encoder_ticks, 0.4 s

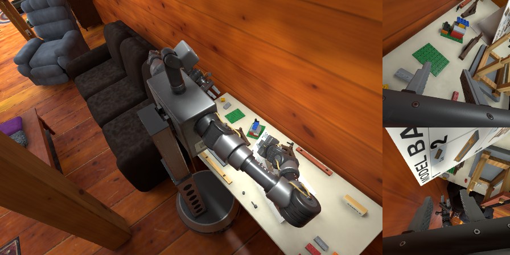R joints 43 80 -81 136 -17 -3 9, 345 -229 1039, 28 77 -57, -81 -13 -58, 49. L joints 25 74 -61 109 -24 17 -125, 406 313 952, 28 -77 -58, -87 -46 19, 54. Torso joints 874. Base. Camera -173 -739 2105, 19 61 -77, 85 -50 -19
2540,2955,1129,3595,1849,2015,2147,49,2335,2885,1351,3284,1771,2243,621,54,874,0,0,2048

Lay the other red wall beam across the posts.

2590,2979,1146,3635,1811,2018,2206,49,2340,2888,1347,3289,1772,2241,624,54,843,0,0,2048
